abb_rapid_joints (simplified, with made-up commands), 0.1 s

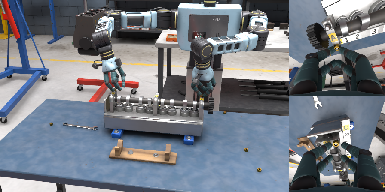R joints 98 68 -101 82 109 -79 -157, 512 -376 991, 6 29 -95, -98 20 0, 21, tips 18 -19 131, 19 18 131, -19 19 131, -19 -18 131. L joints 86 -1 -85 52 -86 106 -55, 487 -2 985, -28 9 -95, -33 -94 1, 5, tips 18 11 130, 19 -10 130, -19 -5 127, -19 5 127. Torso joints 719. Base. Camera 1728 -16 1516, -89 -18 -41, -19 98 -1
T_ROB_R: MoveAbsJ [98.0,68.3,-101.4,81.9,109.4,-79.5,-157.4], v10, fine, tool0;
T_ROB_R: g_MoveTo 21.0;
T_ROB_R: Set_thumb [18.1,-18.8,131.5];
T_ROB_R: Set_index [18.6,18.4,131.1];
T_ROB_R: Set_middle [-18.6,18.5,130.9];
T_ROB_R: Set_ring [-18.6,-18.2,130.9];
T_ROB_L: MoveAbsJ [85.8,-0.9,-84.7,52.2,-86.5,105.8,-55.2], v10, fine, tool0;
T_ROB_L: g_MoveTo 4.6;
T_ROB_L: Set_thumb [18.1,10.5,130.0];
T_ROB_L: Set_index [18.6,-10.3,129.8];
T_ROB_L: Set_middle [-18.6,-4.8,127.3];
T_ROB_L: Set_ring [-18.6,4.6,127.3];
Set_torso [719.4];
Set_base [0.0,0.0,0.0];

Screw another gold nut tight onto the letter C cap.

T_ROB_R: MoveAbsJ [97.8,68.0,-101.5,81.3,109.6,-79.5,-157.6], v30, fine, tool0;
T_ROB_R: g_MoveTo 21.1;
T_ROB_R: Set_index [18.6,17.8,131.1];
T_ROB_R: Set_middle [-18.6,18.8,130.7];
T_ROB_R: Set_ring [-18.6,-18.5,130.9];
T_ROB_L: MoveAbsJ [85.9,-1.6,-84.9,50.7,-86.7,105.8,-56.1], v60, fine, tool0;
T_ROB_L: g_MoveTo 0.0;
T_ROB_L: Set_thumb [18.1,-15.5,114.0];
T_ROB_L: Set_index [18.6,26.7,101.8];
T_ROB_L: Set_middle [-18.6,26.2,103.3];
T_ROB_L: Set_ring [-18.6,-26.5,103.3];
Set_base [0.1,-0.1,0.0];
